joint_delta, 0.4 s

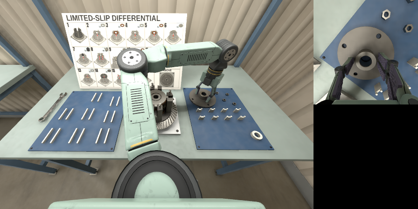R joints -19 108 87 98 72 90 -33, 663 -267 31, 0 0 -100, -71 -70 0, 64. Torso joints 589. Base. Head 0 50. Camera 233 0 458, 64 0 -77, 0 -100 0

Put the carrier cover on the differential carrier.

R500500500501500499500466
